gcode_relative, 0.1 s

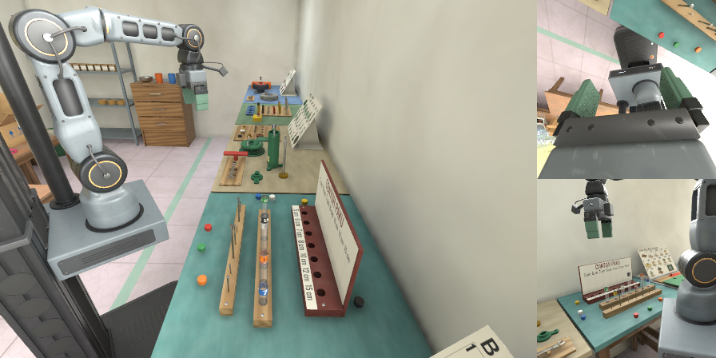R 375 57 1185, 0 0 -100, 0 -100 0, 94. Base. Camera 73 -772 1388, 51 70 -50, 81 -58 2

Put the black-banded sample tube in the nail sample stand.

M100 (base) 0.0 0.0 -3.4
